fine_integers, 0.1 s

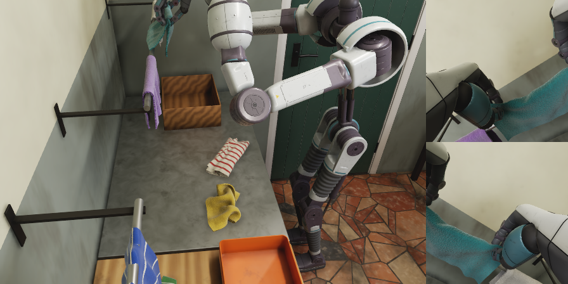R 698 -135 1476, 42 0 -91, 91 0 42, 3, tips 21 52 151, 29 75 154, 6 75 153. L 704 60 1477, 41 0 -91, -91 -1 -41, 3, tips 22 -48 151, 29 -72 154, 6 -72 153. Base. Camera 666 1351 1913, -7 -79 -60, -100 10 -1
69848,-13501,147613,19837,19791,4453,275,2106,5180,15090,2916,7462,15415,581,7528,15291,70395,5979,147728,-19935,19781,-4252,345,2209,-4803,15133,2941,-7171,15414,572,-7205,15346,0,0,0

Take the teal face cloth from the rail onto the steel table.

67031,-13591,147330,19403,19389,4960,43,2338,6275,14680,2898,6366,15036,595,7379,15252,67610,5992,147429,-19546,19376,-4804,25,2323,-5967,14742,2968,-6152,15073,605,-6851,15207,13,1,-1
